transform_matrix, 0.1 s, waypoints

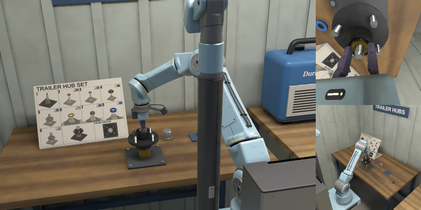R 567 269 147, 0 0 -100, -100 1 0, 34. Base. Camera -688 385 791, 91 -13 -39, -16 -99 -4
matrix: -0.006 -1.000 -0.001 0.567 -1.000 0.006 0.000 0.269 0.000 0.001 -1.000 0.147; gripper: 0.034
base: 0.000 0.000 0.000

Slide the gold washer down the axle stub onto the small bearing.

matrix: 0.004 -1.000 0.008 0.567 -1.000 -0.004 -0.001 0.270 0.001 -0.008 -1.000 0.147; gripper: 0.000
